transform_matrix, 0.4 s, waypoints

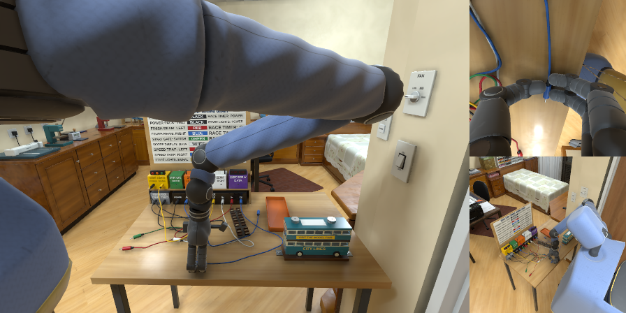R 448 -323 6, 0 7 -100, -100 4 0, 3, tips 0 -14 159, 15 10 160, -15 13 161. Base. Camera -122 -425 556, 95 -4 -31, -5 -100 -2
matrix: -0.043 -0.999 -0.001 0.448 -0.997 0.043 0.071 -0.323 -0.071 0.004 -0.997 0.006; gripper: 0.003; thumb: 0.000 -0.014 0.159; index: 0.015 0.010 0.160; middle: -0.015 0.013 0.161
base: 0.000 0.000 0.000

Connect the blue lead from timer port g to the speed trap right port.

matrix: -0.047 -0.999 0.000 0.448 -0.996 0.047 0.075 -0.323 -0.075 0.004 -0.997 0.022; gripper: 0.000; thumb: 0.000 -0.005 0.154; index: 0.015 0.004 0.157; middle: -0.015 0.004 0.157
